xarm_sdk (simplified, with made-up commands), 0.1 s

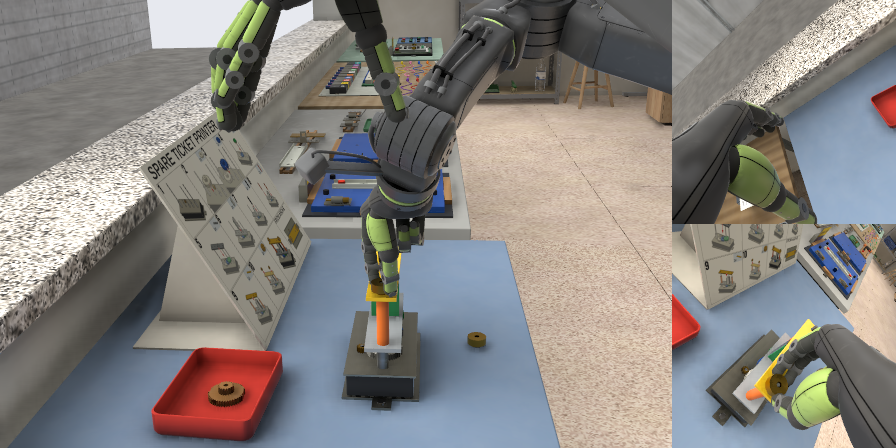R 501 -213 151, -1 0 -100, 19 -98 0, 14, tips 10 31 123, 23 62 125, 6 59 124, -10 43 56, -22 42 51. L 550 67 410, 0 0 -100, -100 0 0, 96, tips 15 12 123, 21 -106 124, 4 -106 125, -13 -107 122, -28 -104 102. Base. Camera 503 619 513, 6 -94 -33, -100 -5 -3
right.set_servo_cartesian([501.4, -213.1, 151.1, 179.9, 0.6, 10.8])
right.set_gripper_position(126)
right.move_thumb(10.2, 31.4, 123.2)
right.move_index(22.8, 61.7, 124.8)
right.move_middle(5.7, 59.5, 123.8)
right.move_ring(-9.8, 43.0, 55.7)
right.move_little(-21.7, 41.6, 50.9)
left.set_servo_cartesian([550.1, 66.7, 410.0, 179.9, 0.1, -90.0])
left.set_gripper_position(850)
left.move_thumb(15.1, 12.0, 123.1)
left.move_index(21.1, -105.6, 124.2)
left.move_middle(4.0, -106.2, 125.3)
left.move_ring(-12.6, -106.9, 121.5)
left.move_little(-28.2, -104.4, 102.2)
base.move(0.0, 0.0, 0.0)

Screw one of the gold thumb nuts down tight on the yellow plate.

right.set_servo_cartesian([504.3, -212.3, 151.8, 180.1, 0.2, 10.3])
right.set_gripper_position(10)
right.move_thumb(10.2, 30.8, 123.2)
right.move_index(24.4, 61.7, 124.8)
right.move_middle(5.7, 61.5, 123.8)
right.move_ring(-9.9, 43.3, 55.5)
right.move_little(-21.1, 41.3, 51.0)
left.set_servo_cartesian([550.7, 67.0, 409.8, 179.8, 0.1, -90.0])
